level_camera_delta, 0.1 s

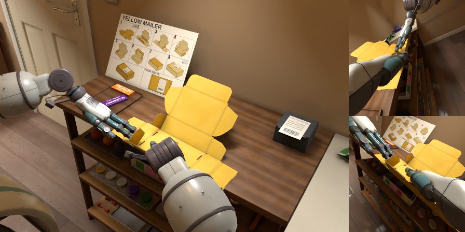R -43 798 759, -15 98 10, 26 -5 96, 35, tips 73 128 91, 37 177 119, 6 189 126. L -254 775 921, 9 100 -2, -96 10 25, 35, tips 73 -128 92, 37 -177 120, 6 -190 126. Base. Camera 1624, 0 59 81, 100 -1 0

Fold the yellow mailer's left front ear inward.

R500510498493500503485t500500500i500500500m497486514 L527500502499508507501t500500500i500500500m500500500 B500500500
